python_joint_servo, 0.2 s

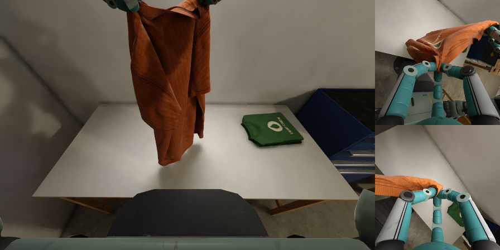R joints 134 21 -87 73 -103 106 -89, 538 -44 1521, 46 29 -84, 44 -89 -7, 1, tips 0 -12 144, 4 4 142, -7 3 143. L joints 140 34 -80 97 -94 115 0, 393 94 1521, 36 -32 -88, 71 -52 48, 3, tips 0 11 144, 9 -3 143, -7 -3 143. Torso joints 509. Base. Head 0 48. Camera 105 0 1542, 67 0 -74, 0 -100 0
right.servo_j([2.335, 0.359, -1.515, 1.281, -1.796, 1.857, -1.559])
right.gripper.move(0.001)
right.move_thumb(0.000, -0.012, 0.144)
right.move_index(0.004, 0.004, 0.142)
right.move_middle(-0.007, 0.003, 0.143)
left.servo_j([2.445, 0.599, -1.395, 1.686, -1.644, 2.002, 0.000])
left.gripper.move(0.003)
left.move_thumb(0.000, 0.011, 0.144)
left.move_index(0.009, -0.003, 0.143)
left.move_middle(-0.007, -0.003, 0.143)
torso.move(0.509)
base.move(0.000, 0.000, 0.000)
head.move(0.001, 0.836)

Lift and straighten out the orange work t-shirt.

right.servo_j([2.329, 0.310, -1.531, 1.227, -1.797, 1.827, -1.741])
right.gripper.move(0.011)
right.move_thumb(0.000, 0.007, 0.133)
right.move_index(-0.014, -0.008, 0.127)
right.move_middle(0.015, -0.009, 0.127)
left.servo_j([2.436, 0.575, -1.361, 1.700, -1.627, 1.993, 0.254])
left.gripper.move(0.010)
left.move_thumb(0.000, -0.007, 0.133)
left.move_index(-0.014, 0.008, 0.127)
left.move_middle(0.015, 0.009, 0.126)
head.move(-0.001, 0.836)
